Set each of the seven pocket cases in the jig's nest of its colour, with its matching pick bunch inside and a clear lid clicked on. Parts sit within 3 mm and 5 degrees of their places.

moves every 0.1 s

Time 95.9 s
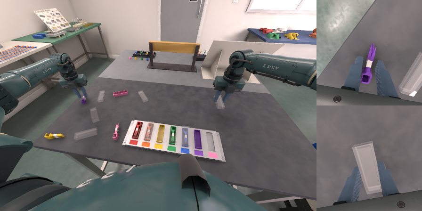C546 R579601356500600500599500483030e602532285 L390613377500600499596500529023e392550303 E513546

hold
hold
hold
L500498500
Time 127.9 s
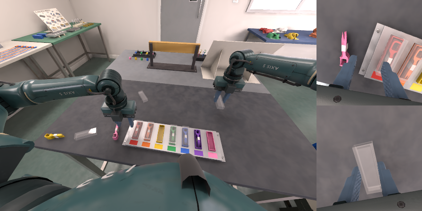C546 R579601356500600500599500483030e602532285 L466603320500600501600500495044e390550301 E513546

L439500495500465500500
L439500495500462500500
L439500495500461500500
L438500496500461500500
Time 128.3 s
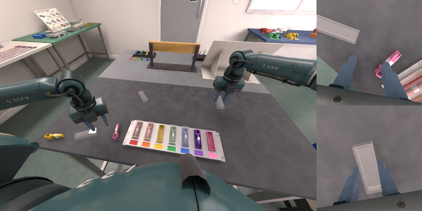C546 R579601356500600500599500483030e602532286 L436603318500600500585500553044e374542277 E513546

L438501496499461500500
L439500495499461500500e491484452
L439500495500461501500
L439500496500462501500
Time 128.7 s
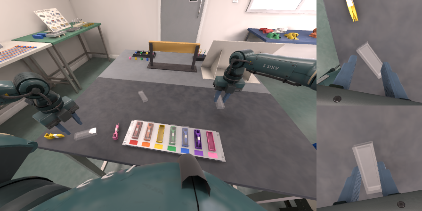C546 R579601356500600500599500483030e602532285 L413603316500600500547500588044e369534254 E513546

L441502495500466500500
L448504496500472500500
L462506497500483501500
L476508498500492501500
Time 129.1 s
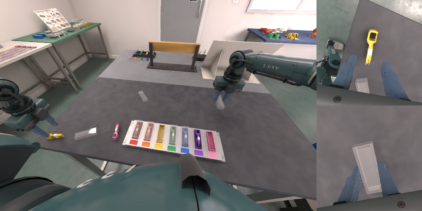C546 R579601356500600500599500483030e602532286 L388604314500600500500500600044e369530244 E513546

L489507499
L497506499e500504501
hold
hold
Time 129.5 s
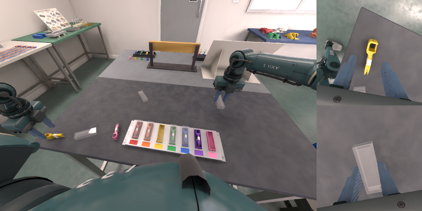C546 R579600356500600500599500483030e602532285 L385606314499600500498500600044e369530244 E513546

hold
L503504501500500500479
L506509502
L506513502499501499500
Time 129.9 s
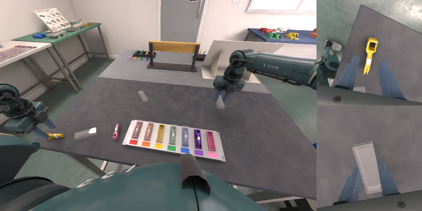C546 R579600356500600500599500483030e602532285 L386608314499600500498500600030e369530245 E513546

L504514501
L502512500
L501508499500500500477
hold
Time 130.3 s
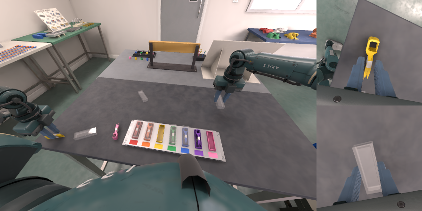C546 R579600356500600500599500483030e602532285 L387613314500600499499501600014e369531248 E513546

L500501500
hold
L500499500
L500491500
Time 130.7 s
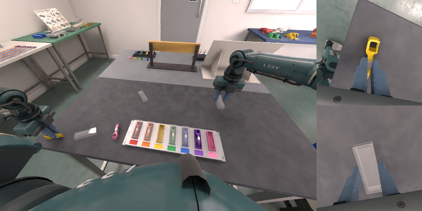C546 R579600356500600500599500483030e602532285 L387613314500600499499501600008e369531248 E513546

L502480501
L513470502500502500500
L527467504500506500500
L543476506500513500500
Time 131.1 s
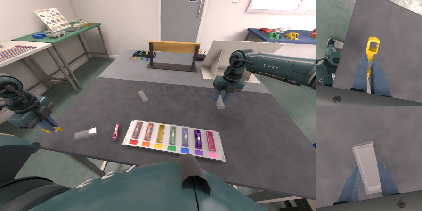C546 R579600356500600500599500483030e602532286 L395600316500600500505500600008e369530247 E513546

L556488508500520500500
L561496509500526500500
L562499509500529500500
L563500507500530499500
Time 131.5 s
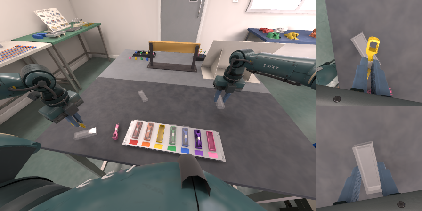C546 R579600356500600500599500483030e602532285 L422598319499600500544501590008e370536263 E513546

L563500506500531499500
L562500504500531499500e521519556
L562500503500531500500e527516557
L563499501500531500500e534515557
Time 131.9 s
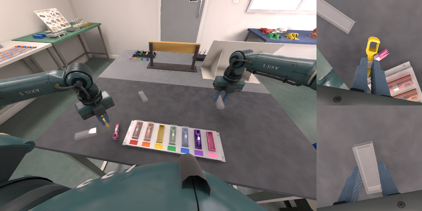C546 R579601356500600500599500483030e602532286 L449599321500600499580501560008e379545287 E513546

L563500499500530499500e541514554
L563500497500530499500
L562500496500531500500
L562500496500530500500
